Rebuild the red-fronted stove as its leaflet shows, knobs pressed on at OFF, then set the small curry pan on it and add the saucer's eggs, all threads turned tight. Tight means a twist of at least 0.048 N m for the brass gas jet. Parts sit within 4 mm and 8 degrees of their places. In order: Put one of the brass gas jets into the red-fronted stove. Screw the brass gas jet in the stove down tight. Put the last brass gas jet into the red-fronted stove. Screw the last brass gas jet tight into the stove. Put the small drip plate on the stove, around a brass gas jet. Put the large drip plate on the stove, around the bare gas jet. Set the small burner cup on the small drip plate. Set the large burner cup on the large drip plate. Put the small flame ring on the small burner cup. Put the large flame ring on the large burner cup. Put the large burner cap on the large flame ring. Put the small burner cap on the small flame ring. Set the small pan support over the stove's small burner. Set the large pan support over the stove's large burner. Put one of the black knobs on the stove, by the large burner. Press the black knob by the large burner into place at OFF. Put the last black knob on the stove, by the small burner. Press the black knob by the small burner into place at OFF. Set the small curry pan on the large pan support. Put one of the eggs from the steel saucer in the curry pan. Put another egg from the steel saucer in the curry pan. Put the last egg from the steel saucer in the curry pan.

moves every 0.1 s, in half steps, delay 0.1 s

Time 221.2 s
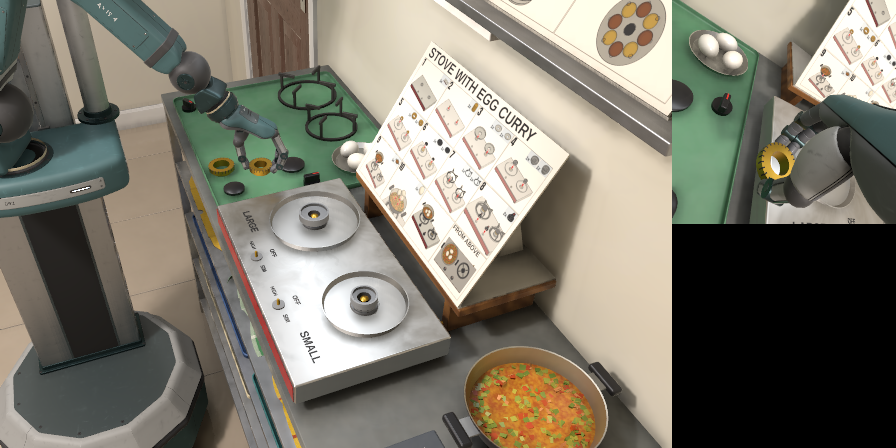C539 R465688528500600500600500495040t515519624i521574625m504574626e368578529

R561482394500520500500
R561484394500520500500
R560486393499518499500
R560488393499516499500
R558488394499516499500
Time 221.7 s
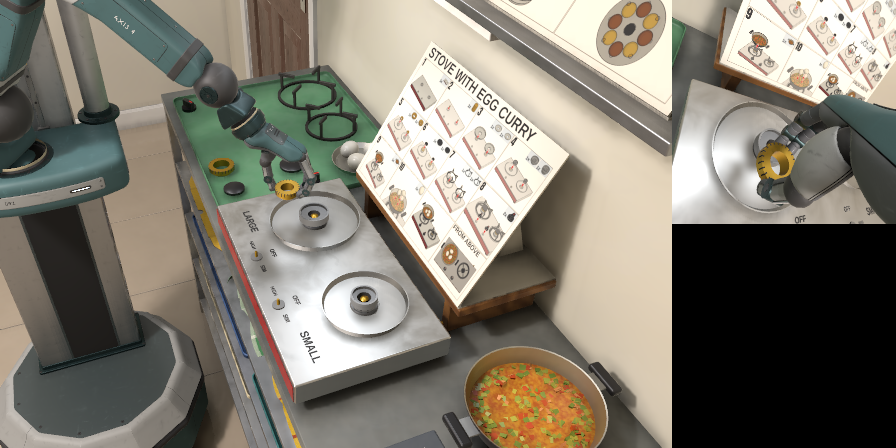C539 R480684503500600500598500478040t515519624i521574625m504574626e378582522

R560490396499516499500
R560492396499514499500
R560494396499514499500
R560496396499514499500
R560498396499512499500
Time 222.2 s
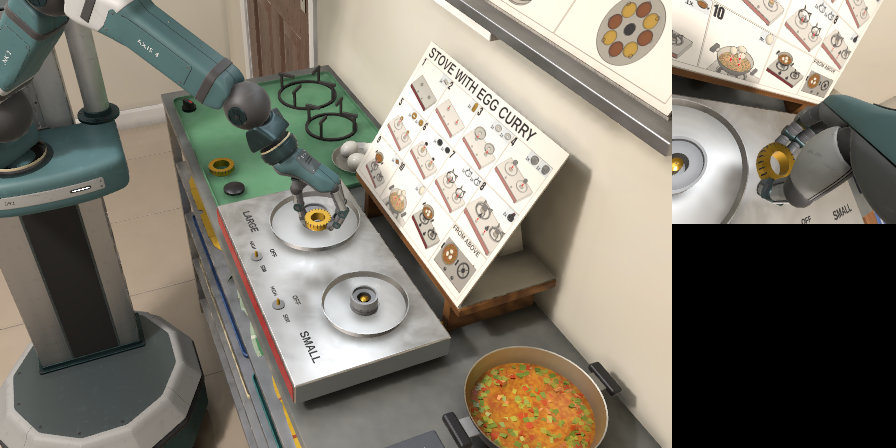C539 R495682477500600500594500465040t515519624i521574625m504574626e390591512

R561502397499512499500
R559508398499510499500
R558512403499510499500
R547512418499508499500
R536512438499506499500
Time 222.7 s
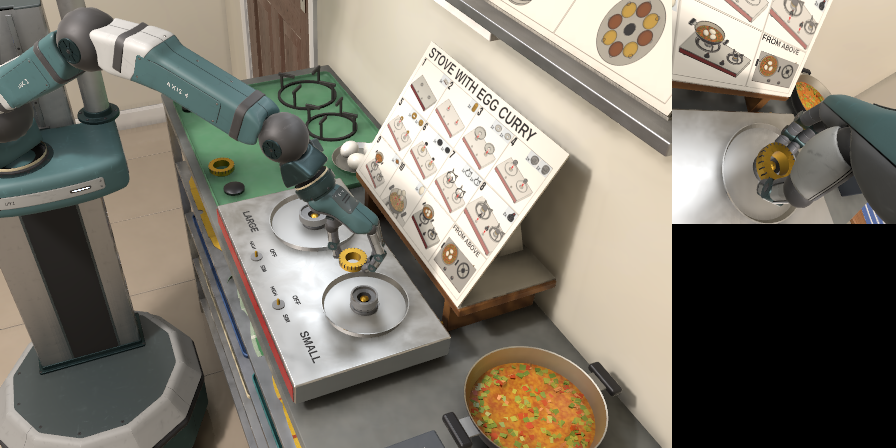C539 R510683452500600500590501456040t515519624i521574625m504574626e404609500

R519508464
hold
hold
Rt502513498
hold
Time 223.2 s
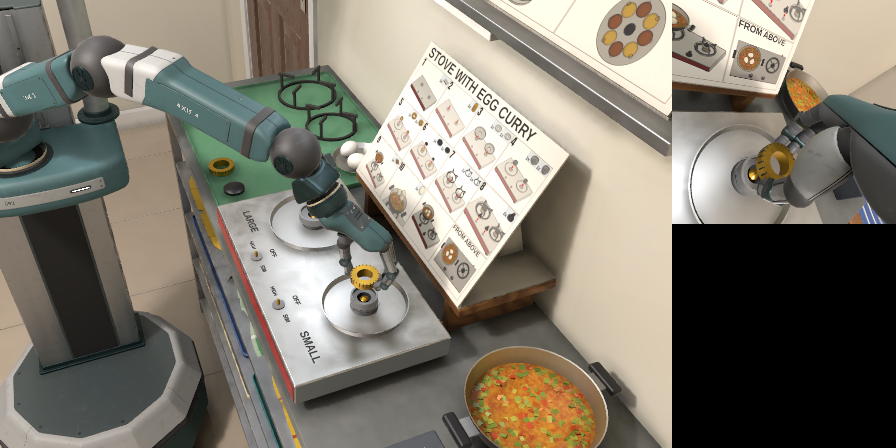C539 R513685446500600500589500455040t515519624i521574625m504574626e408619495

hold
R500498500
hold
hold
R501516499
R500532497500502500500
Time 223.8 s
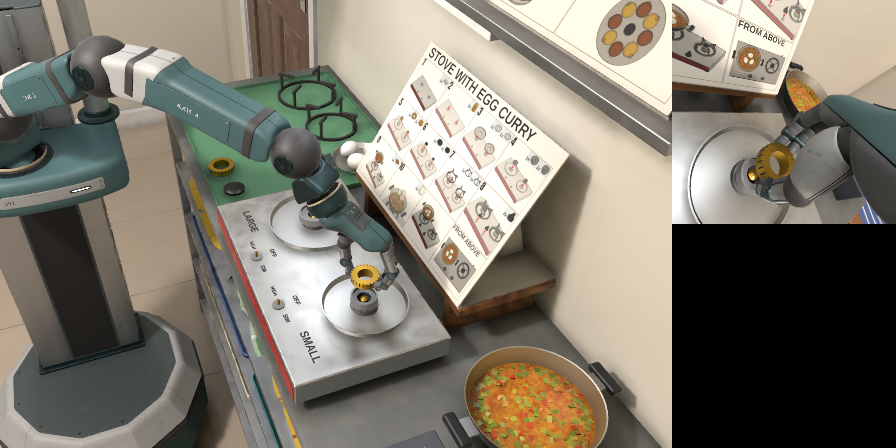C539 R514685446500600500589500455040t516518624i521574625m504573625e408619495

R499538499t500514498i500492499
R500532500
R499526501500500500500
R500518500
R500508500
